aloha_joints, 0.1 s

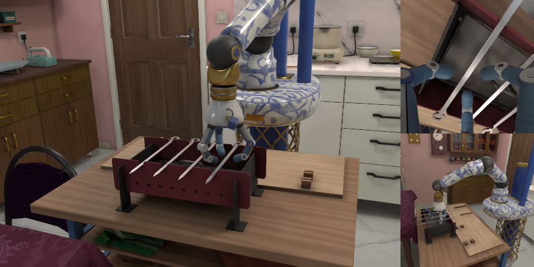R joints -32 57 -44 79 43 59 70, 619 64 120, 3 0 -100, 2 -100 0, 42, tips 0 -30 134, 25 15 133, -24 14 133. Torso joints 585. Base. Camera 1452 349 482, -88 -36 -32, -37 93 -4
[-0.567, 1.001, -0.773, 1.378, 0.747, 1.035, 1.214, 0.30, 0.000, -0.030, 0.134, 0.025, 0.015, 0.133, -0.024, 0.014, 0.133, 0.585, 0.000, 0.000, 0.000]

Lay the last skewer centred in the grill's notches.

[-0.568, 0.997, -0.775, 1.377, 0.745, 1.039, 1.215, 0.31, 0.000, -0.030, 0.133, 0.026, 0.016, 0.133, -0.026, 0.015, 0.133, 0.585, 0.000, 0.000, 0.000]
